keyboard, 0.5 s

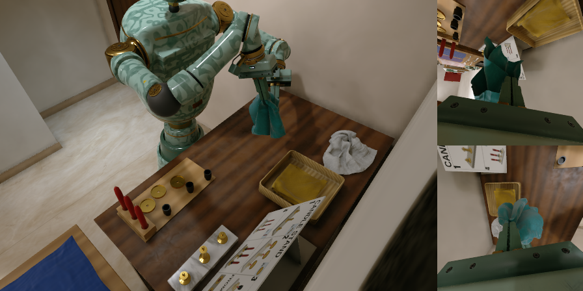R 130 506 703, 31 94 -14, -82 34 46, 2. L 185 599 785, -9 51 -86, 98 -11 -17, 1. Base. Camera 897, -2 72 69, 100 2 0

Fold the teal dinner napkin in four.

R> a4 f15 s5 i9 e1 l8 L> d15 r41 w13 i15 e7 l10 x1
